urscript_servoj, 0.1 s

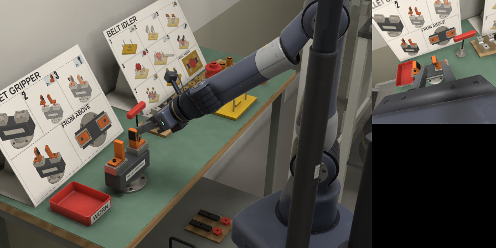R joints -43 8 120 -86 13 -83, 412 263 1083, 71 35 -61, 44 -90 -1, 38. Torso joints 530. Base. Camera -770 936 1934, 70 -47 -53, -56 -83 1
servoj([-0.7580, 0.1369, 2.0952, -1.4947, 0.2321, -1.4571])
rq_move(167)
set_torso([0.530])
set_base([0.000, 0.000, 0.0000])

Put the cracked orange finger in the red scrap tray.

servoj([-0.7517, 0.1580, 2.0907, -1.5692, 0.2268, -1.3842])
